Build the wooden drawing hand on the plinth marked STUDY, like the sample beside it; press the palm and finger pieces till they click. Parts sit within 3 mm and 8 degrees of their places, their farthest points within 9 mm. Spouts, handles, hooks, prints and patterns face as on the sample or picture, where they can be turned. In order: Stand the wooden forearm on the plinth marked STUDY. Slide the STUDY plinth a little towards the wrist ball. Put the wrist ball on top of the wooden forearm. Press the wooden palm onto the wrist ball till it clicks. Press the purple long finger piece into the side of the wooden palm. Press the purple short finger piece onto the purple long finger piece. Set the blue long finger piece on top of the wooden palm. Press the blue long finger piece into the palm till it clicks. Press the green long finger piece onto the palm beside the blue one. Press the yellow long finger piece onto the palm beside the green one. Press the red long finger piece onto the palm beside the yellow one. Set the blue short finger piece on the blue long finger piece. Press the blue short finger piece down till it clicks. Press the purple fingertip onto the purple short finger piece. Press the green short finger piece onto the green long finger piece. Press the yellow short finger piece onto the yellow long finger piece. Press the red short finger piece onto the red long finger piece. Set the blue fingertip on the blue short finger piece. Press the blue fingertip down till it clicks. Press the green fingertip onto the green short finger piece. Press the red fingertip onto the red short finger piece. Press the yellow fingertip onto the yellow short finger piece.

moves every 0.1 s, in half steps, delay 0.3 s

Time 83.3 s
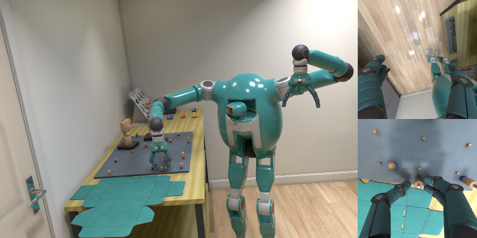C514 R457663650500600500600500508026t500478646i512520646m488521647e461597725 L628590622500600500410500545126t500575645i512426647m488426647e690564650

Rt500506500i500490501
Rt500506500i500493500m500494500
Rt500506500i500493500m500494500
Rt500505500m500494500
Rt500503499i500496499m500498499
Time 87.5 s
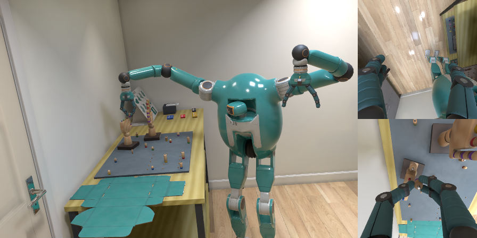C514 R404616771500600500600500498008t500487645i512510647m488513646e472557803 L628590622499600500410500545126t500575645i512426647m488426647e690564650

hold
hold
R496504507
R490510511499500497500
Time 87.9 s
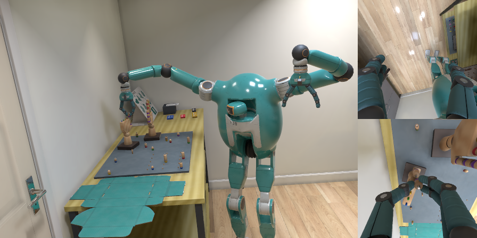C514 R403616772500600500600500498008t500487645i512511647m488513646e472557803 L628590622499600500410500545126t500575645i512426647m488426647e690564650

R491516510500500494500
R497518503500500494500
R500514500
R500512500501500498500
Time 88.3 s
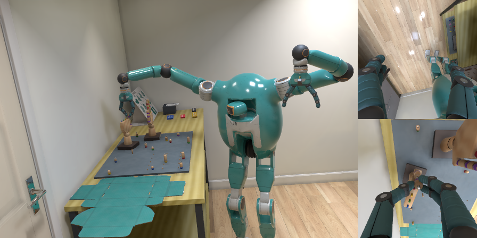C514 R401618774502600500600498498008t500487645i512511647m488513646e470558801 L628590623499600500410500545126t500575645i512426647m488426647e690564650

R500510500
R500508500
Ri500493497
R500502500
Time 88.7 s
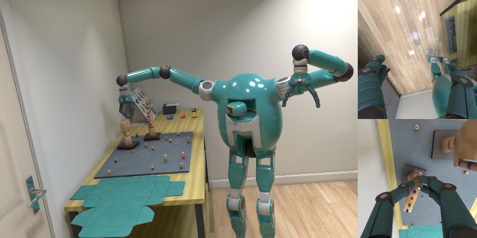C514 R401621774504600500600496498008t500487645i512510647m488513646e469559800 L628590622499600500410500545126t500575645i512426647m488426647e690564650

hold
Rt500506498i500494497m500496499
Rt500507498i500493497m500495499
R500502500t500514494i500488494m500490496
